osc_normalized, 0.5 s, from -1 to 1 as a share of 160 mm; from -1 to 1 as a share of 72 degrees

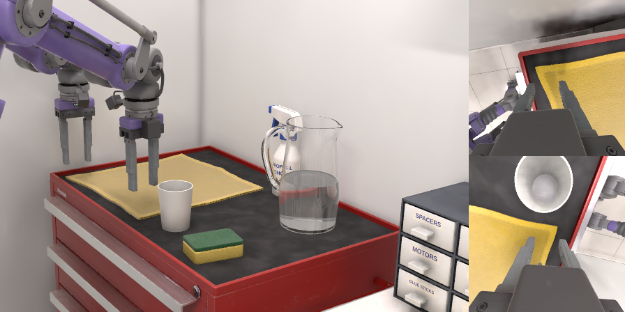R 414 110 864, 0 0 -100, -99 -16 0, 40. L 394 389 846, 0 0 -100, 100 -8 0, 40. Camera -253 -1147 1350, 55 78 -29, 82 -57 2

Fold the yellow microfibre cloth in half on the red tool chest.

[-0.033, 0.034, -0.270, 0.003, 0.001, -0.068, 0.00, -0.001, 0.005, -0.178, 0.001, 0.001, 0.068, 0.00]
